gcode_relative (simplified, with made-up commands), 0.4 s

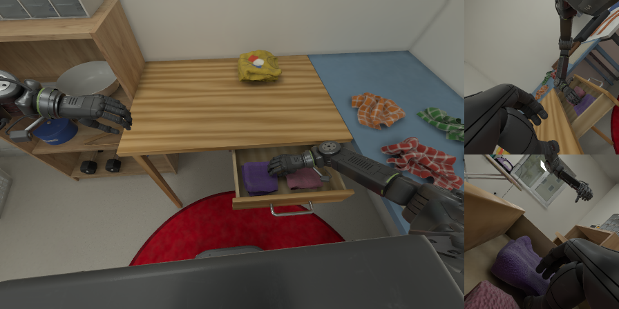R 413 -204 706, 1 49 -87, 2 87 49, 33, tips 13 16 105, 17 62 105, 3 62 105, -10 62 102, -23 64 92. L 451 245 982, 8 -43 -90, 5 90 -43, 31, tips 13 -18 104, 18 -61 105, 3 -61 105, -11 -61 102, -23 -63 91. Base. Head -6 57. Camera 122 -7 1331, 54 -5 -84, -10 -100 0

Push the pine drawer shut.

T1 G91 G1 X0.2 Y-6.9 Z15.3 A-1.6 B0.2 C0.0 S33.2
T2 G91 G1 X0.0 Y0.0 Z0.0 A0.0 B0.0 C0.0 S30.4
